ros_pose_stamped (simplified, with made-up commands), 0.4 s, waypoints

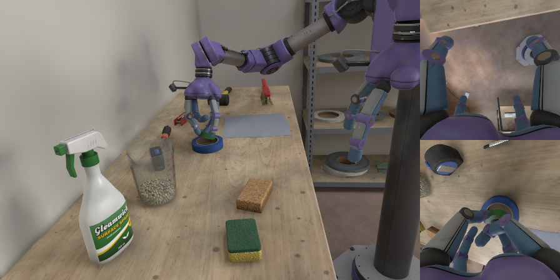R 603 -584 969, 31 7 -95, -90 33 -27, 7, tips 0 -11 177, -25 0 125, 0 16 178, -60 0 179. L 737 19 1101, 0 0 -100, -44 -90 0, 195, tips 0 110 179, 110 0 179, 0 -110 179, -110 0 179. Camera 1384 87 1363, -71 -58 -39, -60 80 -9
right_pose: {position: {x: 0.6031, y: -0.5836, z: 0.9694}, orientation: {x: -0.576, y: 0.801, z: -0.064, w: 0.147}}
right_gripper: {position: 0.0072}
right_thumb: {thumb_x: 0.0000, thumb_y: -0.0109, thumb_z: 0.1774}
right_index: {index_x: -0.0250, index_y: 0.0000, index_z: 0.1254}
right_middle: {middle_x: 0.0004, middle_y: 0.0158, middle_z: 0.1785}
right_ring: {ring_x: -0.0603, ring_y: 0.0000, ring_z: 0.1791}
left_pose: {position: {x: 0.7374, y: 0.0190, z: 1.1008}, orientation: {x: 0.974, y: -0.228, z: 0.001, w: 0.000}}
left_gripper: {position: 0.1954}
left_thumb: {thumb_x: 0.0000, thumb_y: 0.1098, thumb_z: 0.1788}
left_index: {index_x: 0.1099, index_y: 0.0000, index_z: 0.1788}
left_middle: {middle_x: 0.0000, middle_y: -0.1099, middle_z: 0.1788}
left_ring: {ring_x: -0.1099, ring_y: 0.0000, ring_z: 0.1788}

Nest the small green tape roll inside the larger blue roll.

right_pose: {position: {x: 0.6027, y: -0.5825, z: 0.9447}, orientation: {x: -0.576, y: 0.798, z: -0.076, w: 0.158}}
right_gripper: {position: 0.0000}
right_thumb: {thumb_x: 0.0000, thumb_y: -0.0002, thumb_z: 0.1718}
right_index: {index_x: -0.0242, index_y: 0.0000, index_z: 0.1263}
right_middle: {middle_x: 0.0002, middle_y: 0.0020, middle_z: 0.1707}
right_ring: {ring_x: -0.0600, ring_y: 0.0000, ring_z: 0.1790}
left_pose: {position: {x: 0.7373, y: 0.0188, z: 1.1008}, orientation: {x: 0.974, y: -0.228, z: 0.001, w: 0.000}}
